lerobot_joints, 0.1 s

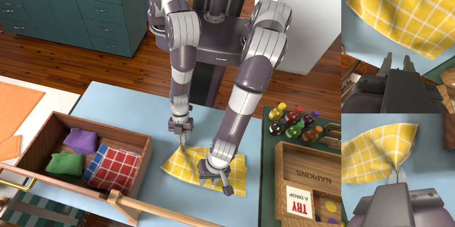R joints -27 56 26 102 0 -33 27, 430 -5 841, 42 21 -88, 4 -98 -21, 6. L joints -8 64 7 75 0 25 -152, 574 122 900, 15 -2 -99, -34 94 -7, 34. Torso joints 814. Base. Camera 810 39 1657, -53 -14 -84, -27 96 1
{"right_j1.pos": -26.6, "right_j2.pos": 56.2, "right_j3.pos": 26.3, "right_j4.pos": 102.1, "right_j5.pos": 0.1, "right_j6.pos": -32.5, "right_j7.pos": 26.8, "right_grip.pos": 7, "left_j1.pos": -7.6, "left_j2.pos": 63.6, "left_j3.pos": 7.4, "left_j4.pos": 75.2, "left_j5.pos": -0.3, "left_j6.pos": 25.2, "left_j7.pos": -152.2, "left_grip.pos": 37, "t1.pos": 814.3, "forward.pos": 0.0, "left.pos": 0.0, "turn_left.pos": 0.0}

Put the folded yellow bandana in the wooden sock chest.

{"right_j1.pos": -26.6, "right_j2.pos": 53.7, "right_j3.pos": 26.1, "right_j4.pos": 104.1, "right_j5.pos": 0.1, "right_j6.pos": -31.8, "right_j7.pos": 26.7, "right_grip.pos": 6, "left_j1.pos": -7.6, "left_j2.pos": 60.3, "left_j3.pos": 10.0, "left_j4.pos": 74.6, "left_j5.pos": -0.3, "left_j6.pos": 26.4, "left_j7.pos": -152.2, "left_grip.pos": 37, "t1.pos": 800.7, "forward.pos": 0.0, "left.pos": 0.1, "turn_left.pos": 0.0}
